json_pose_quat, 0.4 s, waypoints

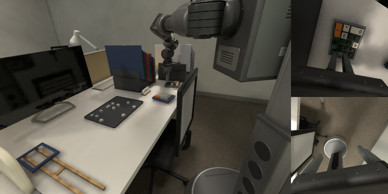R 351 -163 1034, 0 0 -100, 0 -100 0, 110. L 645 254 792, 0 0 -100, -93 37 0, 17. Camera -436 486 1184, 90 -4 -43, -7 -100 -6
{"right": {"position": [0.351, -0.163, 1.034], "rotation": [0.000, 1.000, 0.000, 0.000], "gripper": 0.110}, "left": {"position": [0.645, 0.254, 0.792], "rotation": [0.000, 0.562, -0.827, -0.001], "gripper": 0.017}}

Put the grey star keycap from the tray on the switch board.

{"right": {"position": [0.351, -0.164, 1.034], "rotation": [0.000, 1.000, -0.003, 0.000]}, "left": {"position": [0.645, 0.254, 0.784], "gripper": 0.014}}
